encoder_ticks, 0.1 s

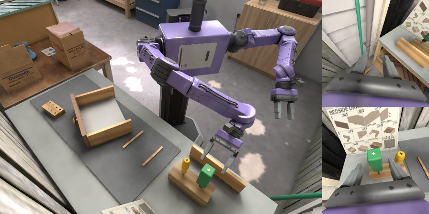R joints 107 1 61 66 27 116 77, 658 -102 976, 51 -65 -56, -78 -62 -1, 74. L joints 54 96 123 135 45 45 30, 515 299 986, 79 -21 -58, -26 -96 0, 45. Torso joints 698. Base. Camera 920 -383 1624, -65 17 -74, 22 98 4
3261,2056,2745,2802,2361,3365,2922,74,2666,3135,3451,3583,2563,2564,2395,45,698,0,0,2048

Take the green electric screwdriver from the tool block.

3226,2077,2742,2778,2348,3319,2932,74,2666,3135,3450,3583,2563,2564,2395,45,698,0,0,2048
